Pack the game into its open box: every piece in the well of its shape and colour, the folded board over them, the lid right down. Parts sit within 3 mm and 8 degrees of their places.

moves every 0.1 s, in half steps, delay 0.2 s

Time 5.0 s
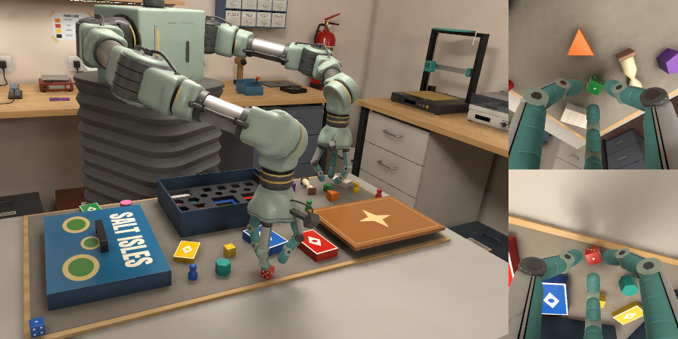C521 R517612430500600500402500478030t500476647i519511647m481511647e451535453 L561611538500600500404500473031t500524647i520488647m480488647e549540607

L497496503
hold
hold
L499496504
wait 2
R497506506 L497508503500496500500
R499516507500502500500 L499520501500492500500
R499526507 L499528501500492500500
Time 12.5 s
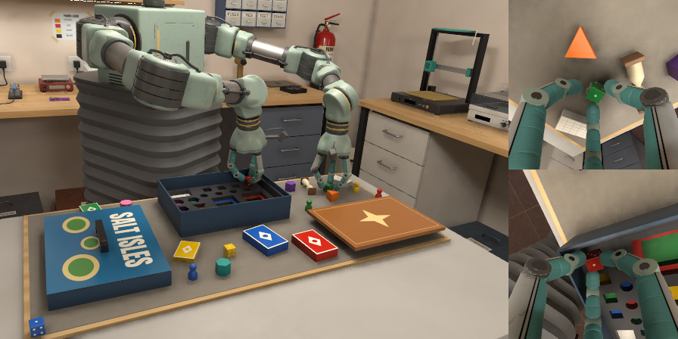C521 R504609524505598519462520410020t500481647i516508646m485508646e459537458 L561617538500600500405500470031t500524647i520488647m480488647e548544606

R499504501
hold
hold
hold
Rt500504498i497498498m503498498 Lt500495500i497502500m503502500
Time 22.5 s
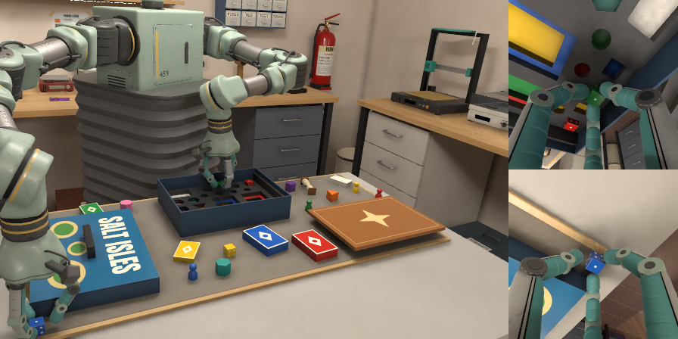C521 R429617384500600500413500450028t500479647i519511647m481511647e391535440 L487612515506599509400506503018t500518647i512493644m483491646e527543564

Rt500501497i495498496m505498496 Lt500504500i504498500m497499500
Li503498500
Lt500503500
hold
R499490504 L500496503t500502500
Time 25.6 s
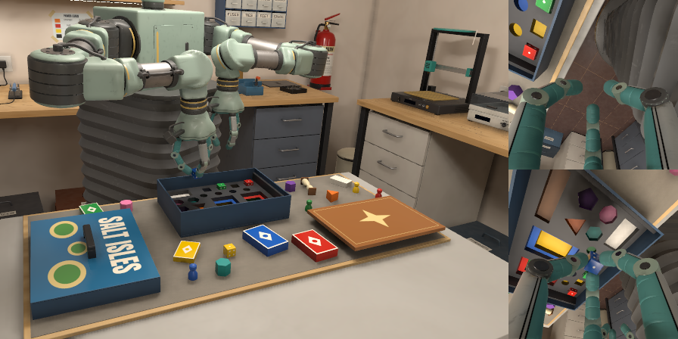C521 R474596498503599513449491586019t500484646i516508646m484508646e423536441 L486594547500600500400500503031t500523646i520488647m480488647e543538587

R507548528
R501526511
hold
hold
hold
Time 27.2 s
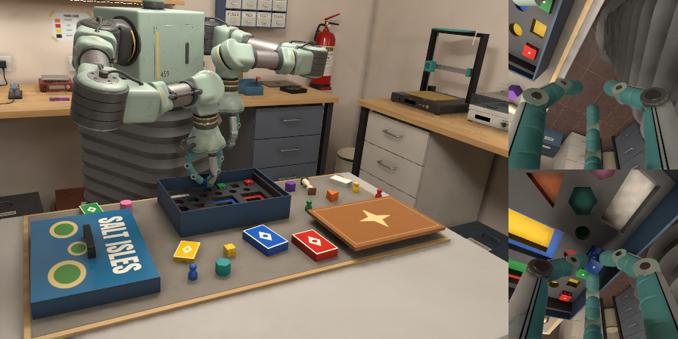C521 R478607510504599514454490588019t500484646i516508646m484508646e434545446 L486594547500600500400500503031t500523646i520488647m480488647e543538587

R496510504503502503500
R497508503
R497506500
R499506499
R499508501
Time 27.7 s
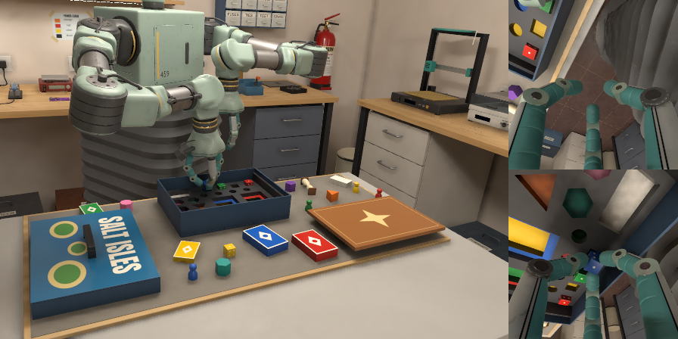C521 R477610510503599515456487589019t500484646i516508646m484508646e434547446 L486594547500600500400500503031t500523646i520488647m480488647e543538587

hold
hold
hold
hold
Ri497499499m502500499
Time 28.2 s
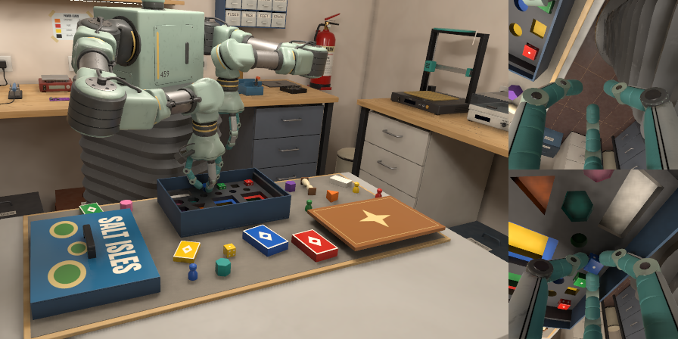C521 R477611510502599516456487589019t500484646i516508646m484508646e433548446 L486594547500600500400500503031t500523646i520488647m480488647e543538587

Rt500501500i499500500m501500500
Rt500498500i501501500m499501500
Rt500497500i503502500m498501500
Rt500496500m497501500
Rm498501500
Rt500497500m500501500
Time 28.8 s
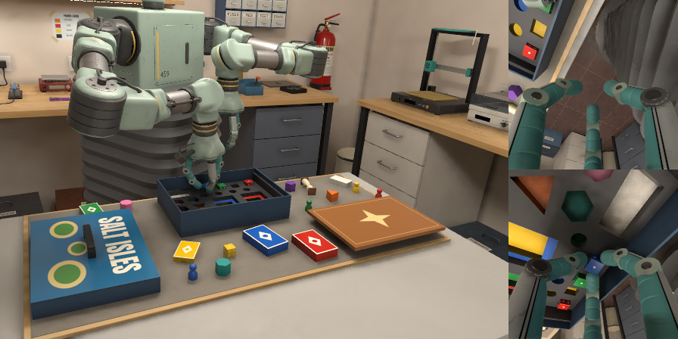C521 R477611510502599516456487589023t500482646i518509646m482509646e433548446 L486594547500600500400500503031t500523646i520488647m480488647e543538587

Rt500497500m500501500
R499490501i500501500
R499478501
R500464503497500500500t500499501
R500450503493500502500
R500440506486500504500
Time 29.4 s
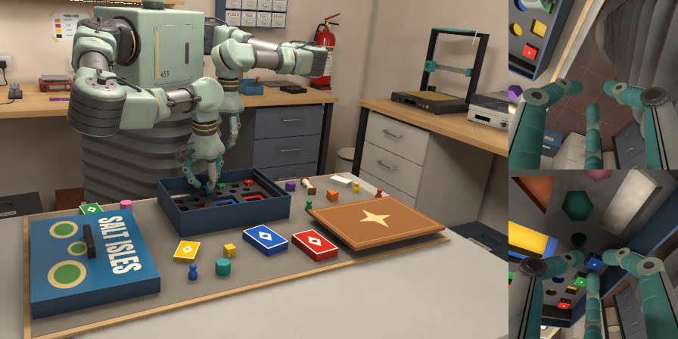C521 R477610510502599516456487589028t500478646i519511646m481510646e433547446 L486594547500600500400500503031t500523646i520488647m480488647e543538587

R500428506478500504500
R499430507476500503500
R500440506479500503500m500501501
R499458504
R497476503493500502500
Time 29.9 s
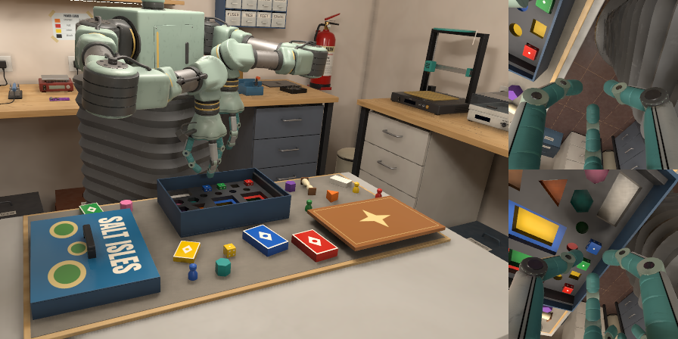C521 R477599510501600506456495590029t500477647i519511646m481511646e441538447 L486594547500600500400500503031t500523646i520488647m480488647e543538587

hold
R499496501
hold
hold
hold
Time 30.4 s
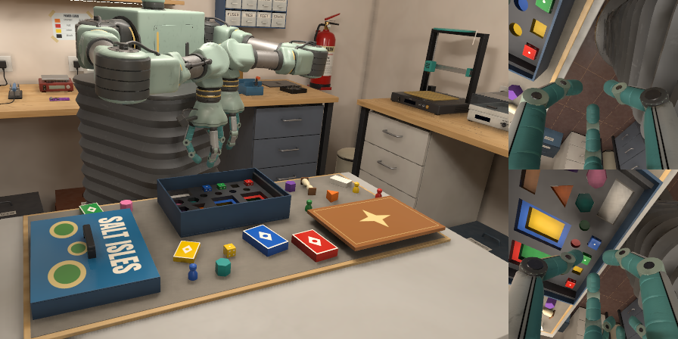C521 R477594510500600500457500590029t500477647i519511646m481511647e445533449 L486594547500600500400500503031t500523646i520488647m480488647e543538587

hold
B501502496
B503507485
B506514468
B510521452
B513527440
B515531433
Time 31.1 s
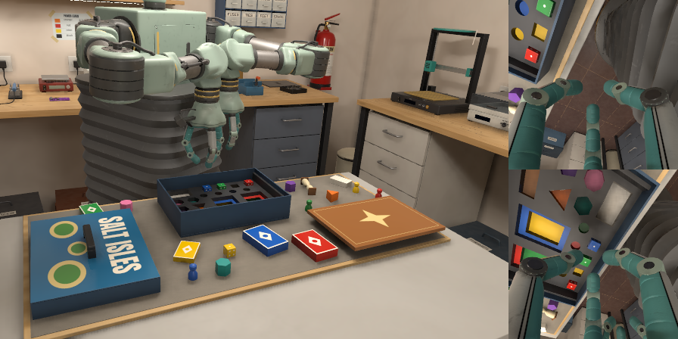C521 R476594509500600500461500592029t500477647i519511646m481511647e441533450 L486594546500600500400500508031t500523646i520488647m480488647e546538583

B516532429
B516531429
B515528435
B512524445
B509518458
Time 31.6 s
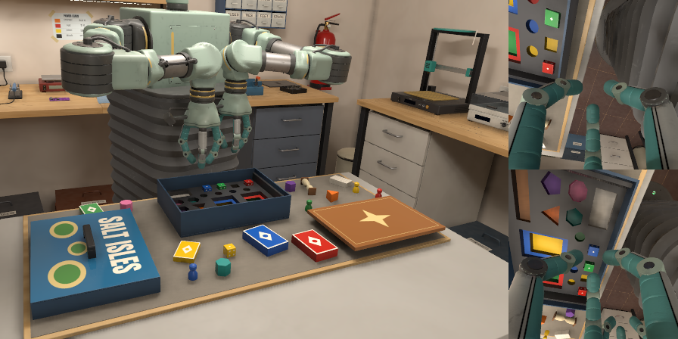C521 R473594508500600500484500599029t500477647i519511646m481511647e424533458 L492594541500600500405500531031t500523646i520488647m480488647e557538563

B505512474
hold
hold
hold
hold
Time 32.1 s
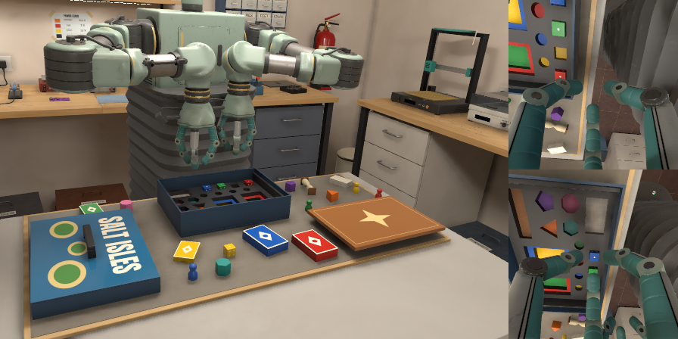C521 R471594507500600500497500600029t500477647i519511646m481511647e415533464 L494594537500600500410500543031t500523646i520488647m480488647e561538550

hold
hold
hold
hold
hold
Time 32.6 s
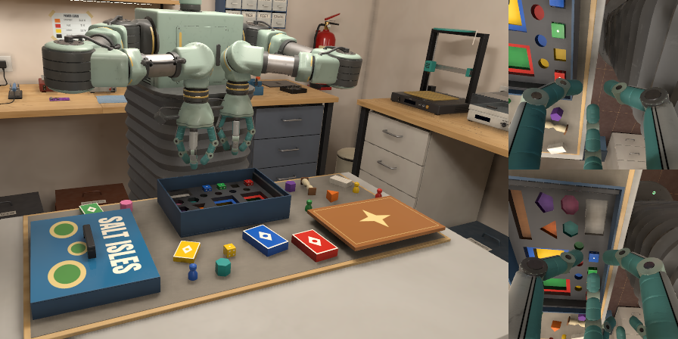C521 R470594507500600500497500600029t500477647i519511646m481511647e416533464 L493594537500600500410500543031t500523646i520488647m480488647e561538550

hold
hold
hold
R472498489500490500500t500495500i505503501m495503500 L531498501500498500500t500499500i498501500m502501500
R443500476500478500500t500486500i512507501m488507500 L564498498500496500500t500496499i494503498m506504498
R414502464500466500500t500479500i519511501m481511500 L603500493500494500500t500498500i498501499m503502499
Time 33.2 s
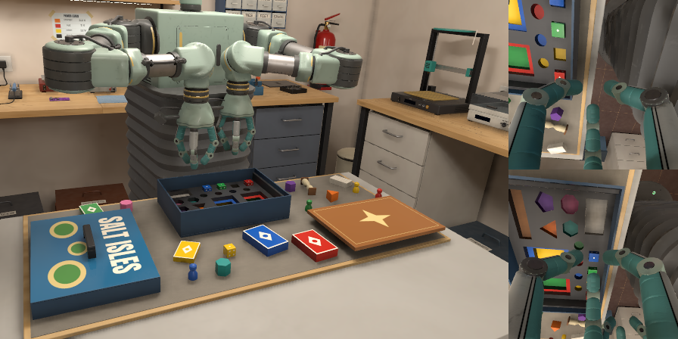C521 R470594507500600500496500600029t500477647i519511646m481512647e416533464 L493594537500600500410500543031t500523646i520488647m480488647e561538550

R401502460500458500500t500479500i519511500m481511500 L626502492500492500500t500500501i501500500m499500500
R399504457499452501500 L640508491500490500500t500502501
R403506459499450501500m493504499 L645512491500490500500i502499501
R409508461499448501500 L645520488499490499500
R413508462500448500500 L642528488499490499500e551504602
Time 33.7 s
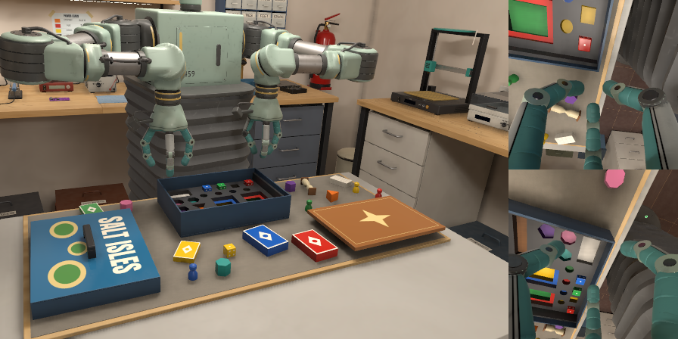C521 R453595499500600500471500596078t500452647i540523647m460524647e395531465 L515595535500600500408500539027t500522647i519489646m482489646e575535566

R414510464500448500500 L635544490499490499500e539520591
R414510464500450500500 L624558490500490500500
R414512464499450501500 L595568493
R413516462499448501500 L562568497
R411520461499448501500 L530550500499498499500
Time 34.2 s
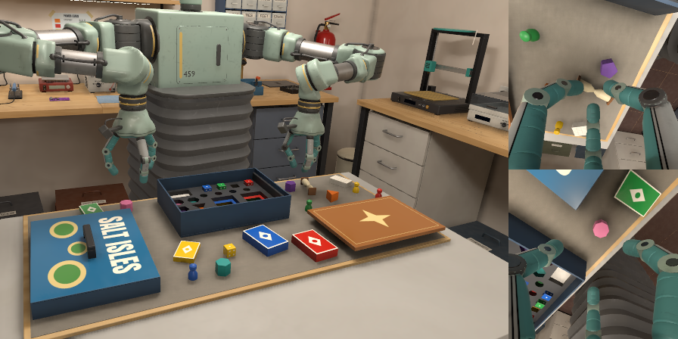C521 R435597491500600500440500580081t500451647i542524647m458525646e370529474 L542603533499600500405499532029t500523647i519489646m481489646e586536586

R407528460500448500500
R404540460500448500500
R404554460500450500500 L500500503
R423564469499462501500
R448564477499474501500
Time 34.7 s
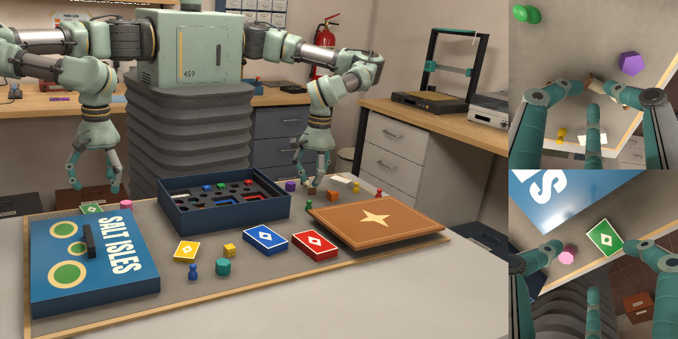C521 R417603482500600501415500553081t500451647i542524647m458525646e350530488 L548612532500600500405500531029t500523647i519489647m481489646e587541590

R472546489
hold
R496508502
hold
hold
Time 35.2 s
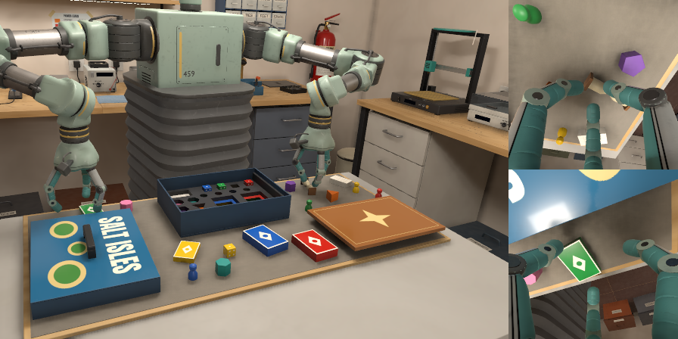C521 R408613478499600500408499540081t500451647i542524647m458525646e344532494 L548612532500600500405500531029t500523647i519489647m481489646e587541590

R500496503
R501502501 L499504501
R501510501499502499500 L499518501500502500500
R501520501 L499530501
R500524503 L500534503
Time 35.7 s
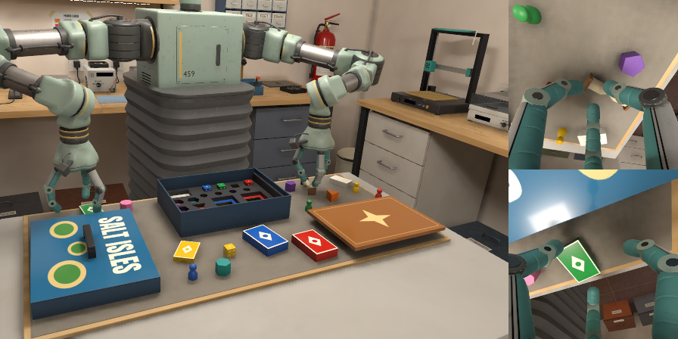C521 R408614478499600500408499540081t500451647i542524647m458525646e343532494 L548612532500600500405500531029t500523647i519489647m481489646e587541590

R502522504 L500528503
hold
R500504503
hold
hold
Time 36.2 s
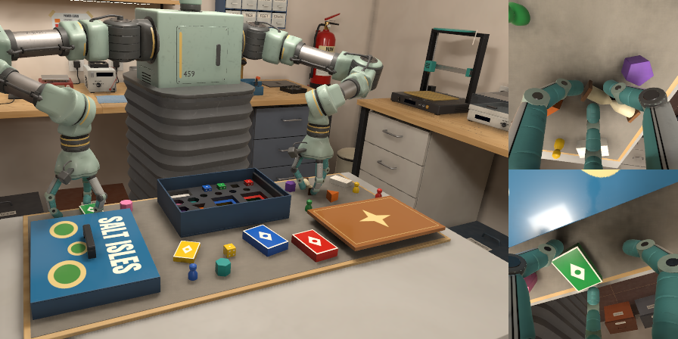C521 R408618478500600500409500541081t500451647i542524647m458525646e344533493 L548618532500600500405500532029t500523647i519489647m481489646e586545590

Rt500504500i496498500m504498500
Rt500505500m504497500
Ri496498500m504497500
Rt500501500i499499500m501499500
Rt500504499i495497499m505497499
Rt500505499i494497499m506496499
R500492503t500506499i494497499m506496499
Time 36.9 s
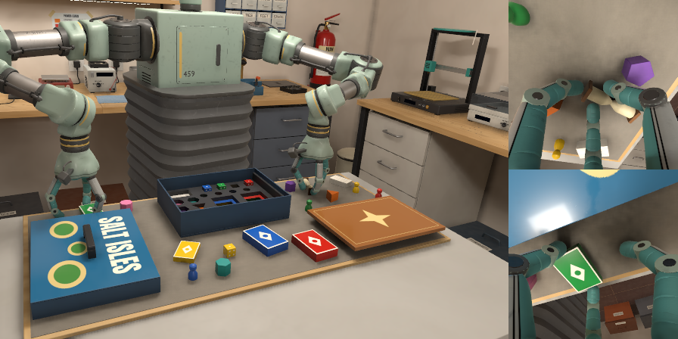C521 R408618478500600500409500541074t500455647i538522647m461523646e344533493 L548618532500600500405500532029t500523647i519489646m481489646e586545590

R503468503t500506499i496498499m506495499
R507438504
R527412508m505494499
R555402514 L500498503
R588418522500502500500e567480431
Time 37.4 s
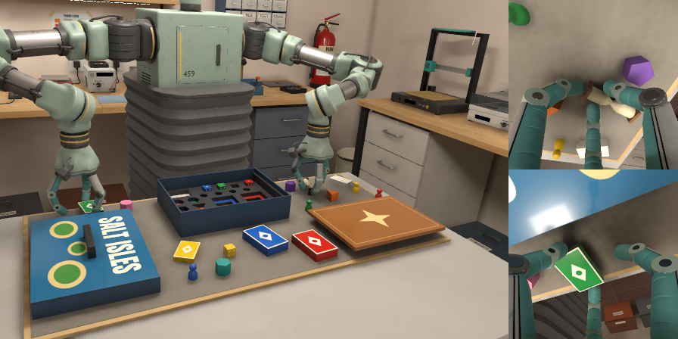C521 R408615478500600500409500541066t500457646i532519645m463524646e344532494 L548618532500600500405500532029t500523647i519489647m481489646e586545590

R613446526501504501500t500504500m504494500e600480407 L501500501
R629472530501506501500i500500501e629480398
R636488531500506500500i501500501m503494500
R638494532500508500500
R638496532500508500500t500503499i502501500m502495499
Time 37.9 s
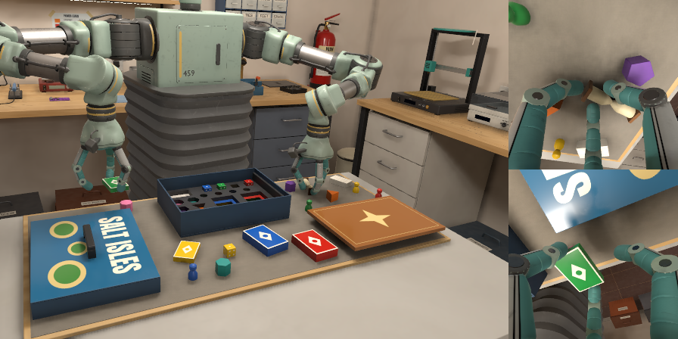C521 R425601481500600500410500543066t500457647i532519645m463523647e356529482 L548618532500600500405500532029t500523647i519489647m481489646e586545590

R638498535500508500500m502496499
R638498535500508500500t500502499i502501500
R639498533499508499500t500504500i499500500m504495500
R638498532500508497500t500505499i498499499m506494499
R638498532500508497500t500506499i497498499
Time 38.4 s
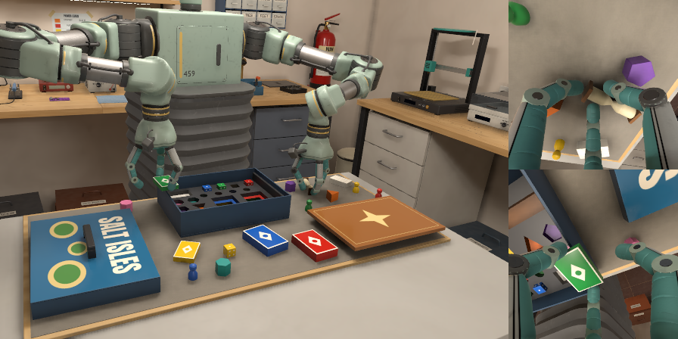C521 R453601487499600500412499547069t500456646i534519646m462523646e388529467 L548618532500600500405500532029t500523647i519489647m481489646e586545590

R636498534501508499500e650504497
R638498532i499499500e649502507
R638500532499506499500e644506516
R633510531t500504500i501501501m504494499
R623524530499504499500
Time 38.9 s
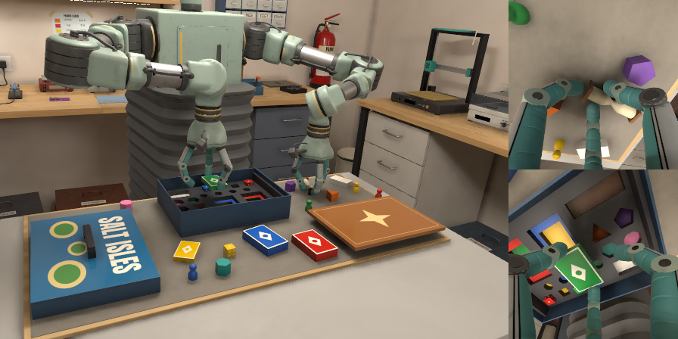C521 R482601493499600500415499552066t500457646i531518645m463523647e419531464 L548618532500600500405500532029t500523647i519489647m481489646e586545590

R593540522t500503500i502501501m503495500
R560550514
R527540508i502501500m502496499
hold
hold
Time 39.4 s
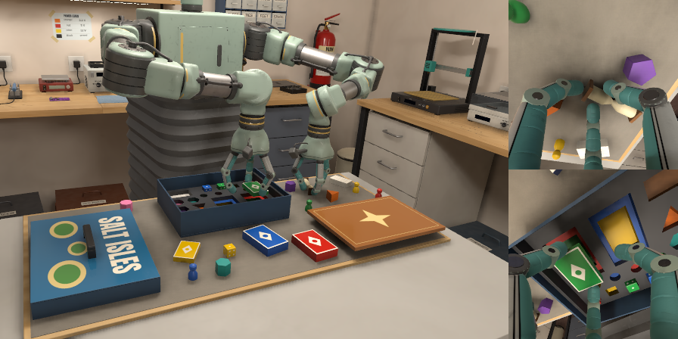C521 R505606498499600499416499554068t500456647i533519646m462523647e442535469 L548618532500600500405500532029t500523647i519489647m481489646e586545590

Rt500505499i498499499m505495499
R497498500m506494499
Ri497498499
Rt500505499i498499500
hold
R496498499m505494499
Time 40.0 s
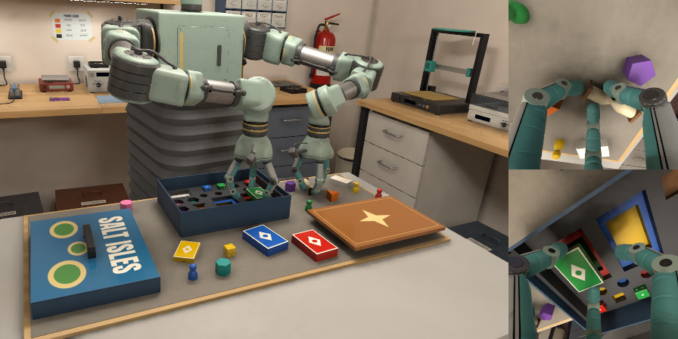C521 R506609499499600499416500554067t500457647i532518645m462523646e444538469 L548618532500600500405500532029t500523647i519489647m481489646e586545590

Rt500504499i501501500m504494499
Rt500503500i502501501m503495500
hold
hold
R497498503501500499500t500505499i499500500m505494499
R497500503503500497500m505495499
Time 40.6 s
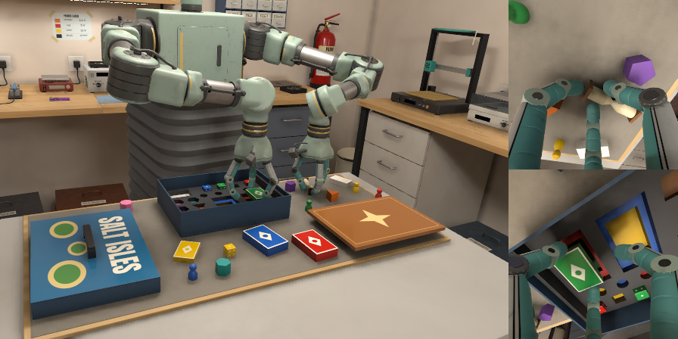C521 R506610498499600499416500554068t500456647i533519646m462523647e443538469 L548618532500600500405500532029t500523647i519489646m481489646e586545590

R497504503t500504499i500500499m504495499
R497506503i501500500
R497506503t500503500m503496499
R497506500t500504500m504495499
R497504500t500505500i498499500m505494499
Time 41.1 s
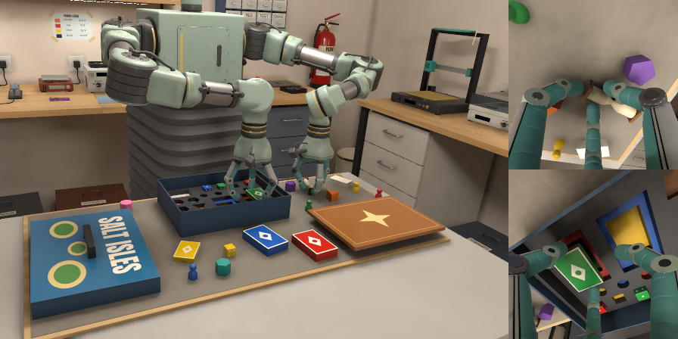C521 R506610499501600500416500554067t500457647i532519646m462523647e443539469 L548618532500600500405500532029t500523647i519489646m481489646e586545590

R497504500t500506499
Rt500505499
Rt500504499i501500500m504495499
Rt500503500i502501500m503496500
Ri503502500
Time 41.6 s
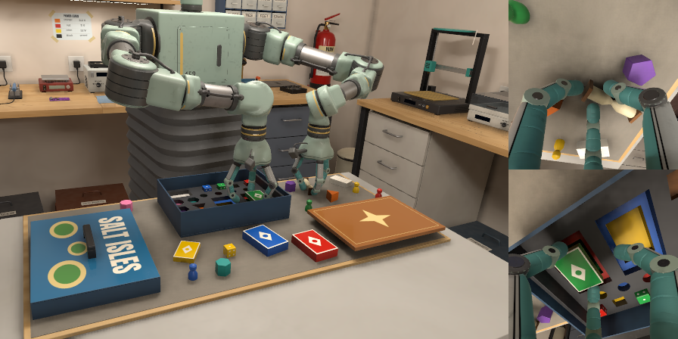C521 R506612499501600501416500554066t500457647i532518646m462523646e442540469 L548618532500600500405500532029t500523647i519489647m481489646e586545590

Rt500502500m502497500
Rt500503499m503496499
R499498501t500504499i499500500m505495499
R499498501500498500500t500505499i497498500m506494499
Rt500506499
hold
R497496503t500505499
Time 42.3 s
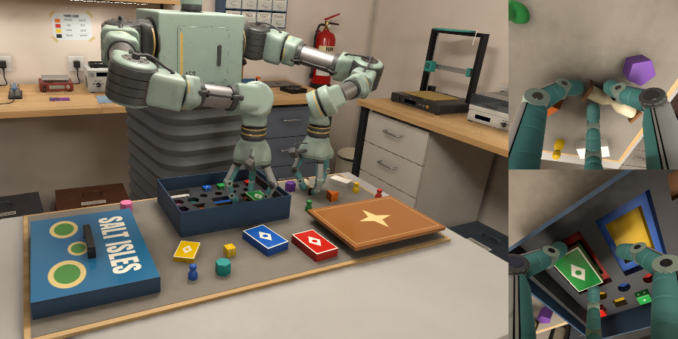C521 R506612499501600501416500554068t500457647i533519646m462523647e443540469 L548618532500600500405500532029t500523647i519489647m481489646e586545590

Rt500504500i501501500m503495499
Rt500503500i502502500m502496499
Ri503502500
Rt500502499i503502500m502497499
Rt500503500i501500500m503496500
Ri499499500 Lt500495500i497502500m503502500
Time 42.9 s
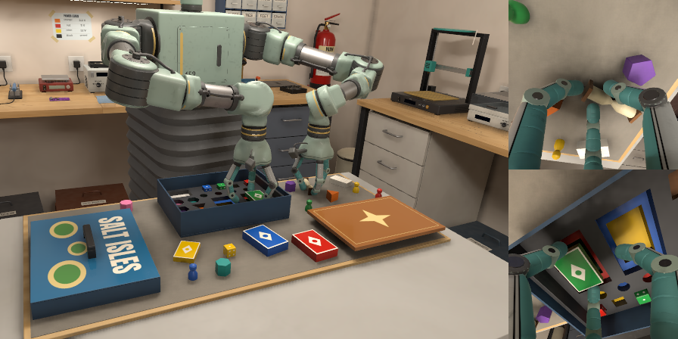C521 R506612499501600501415500553069t500456647i534520646m462523646e443540469 L548618532500600500405500532029t500523647i519489647m481489646e586545590

Rt500501500i499499500m501499500 Lt500494500i496502500m504502500
Rt500499500i500501500m499500500 Lt500494500i496502500
Rt500498500i502502500m498501500 Lt500495500i496502500m504502500
Rt500497500i504502500m497502500 Lt500498499i499501499m501501499
Rt500497500i504502500m497502500 Lt500496498i495503498m505503498
Ri505503500m498501500 Li495503497
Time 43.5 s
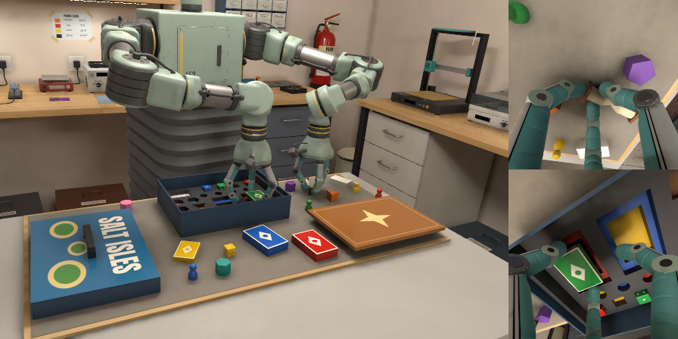C521 R506612499501600501415500553071t500455647i534520646m461524647e443540469 L548618532500600500405500532020t500517647i516491647m484491647e586545590

Rm500499500 Lt500495498i494503498m505503498
R497492500i503502501 L497492500m505503498
R496470496 L494470497500496500500
R489442488499502501500i501500500 L487444491499490501500
R474424463499506501500 L463422472497472503500i495504497m506504497
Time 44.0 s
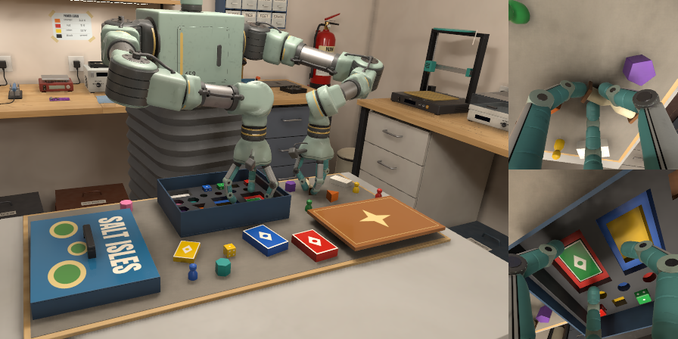C521 R506612499500600501415500553078t500452647i539523646m459524647e443540469 L548618532500600500405500532018t500516647i515491647m485491646e586545590

R454424437497514503500 L439414454496452504500
R437444411499522504500i501500500 L417424437496434504500t500495498
R426466394497530506500 L407442427495422506500
R421484384498536509500 L404460425493418505500
R420494383498540509500 L405472426490416505500i496502498
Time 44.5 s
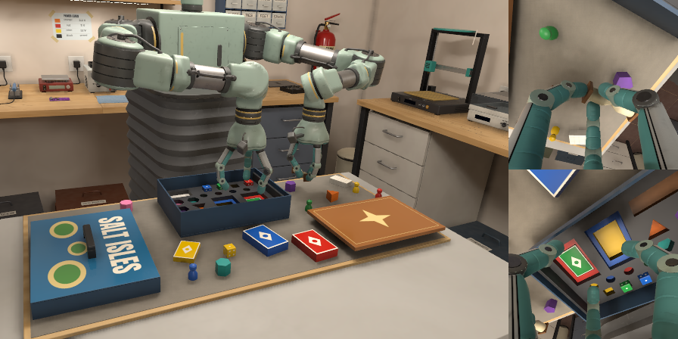C521 R500600491499600499419500559079t500452647i540523646m459524647e435531466 L541605526498600498401498510017t500516647i515492646m485491646e584540583

R419496384496540510500 L408482429490416505500e437534411
R419498384496540510500 L410488430489416503500e432540415
R419500384496540510500 L410492430490416502500
R422510387498538509500 L408496431490416502500e420518412
R429534396499532507500 L407498430490416499500e416494411
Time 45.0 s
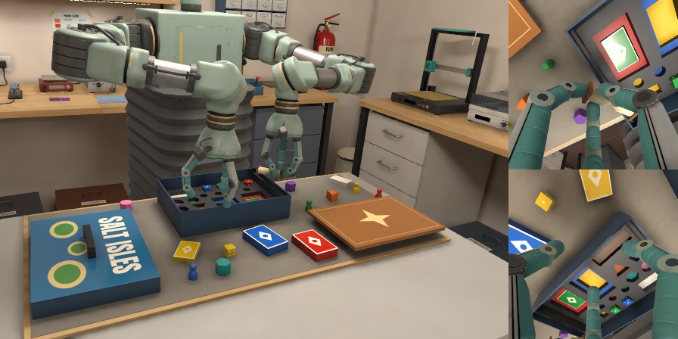C521 R484598467493600499437496578079t500452647i541523647m459524647e419527464 L522599510499600491411495454017t500516647i514492646m485491646e573545564

R440560414499526507500 L405502429490416499500e407476409
R460576443499516504500 L404504425490416496500e397460408
R476574470 L401508422490418496500e380466409
R491552489 L398516419491422495500e363474413
L398526419491430495500e356494424
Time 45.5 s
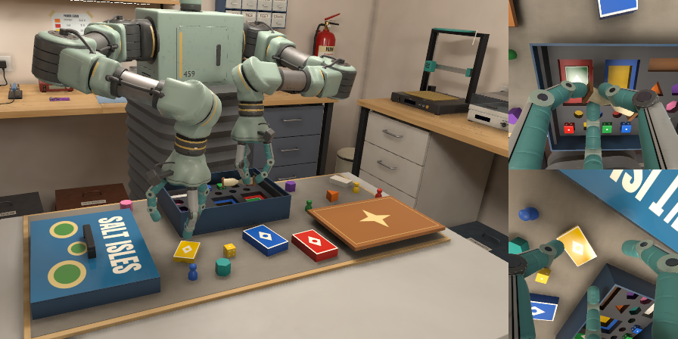C521 R471606446488599501456494589079t500452647i541523647m459524647e411531463 L503600495506599486451491413017t500516647i514492646m485491646e555544546

R500506503 L416534435493448496500e377510446
L441540455496470499500e413516468
L469530478
hold
hold
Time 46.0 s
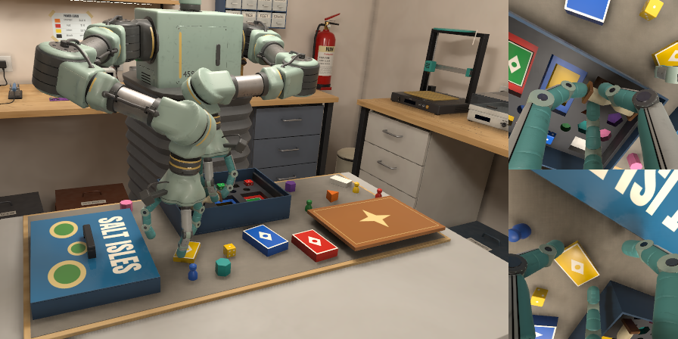C521 R469613444488599501457494590079t500452647i541523647m459524647e411535464 L485605480516598487493488401017t500516647i514492646m485491646e530541532

hold
hold
hold
hold
Li496501499m506505497
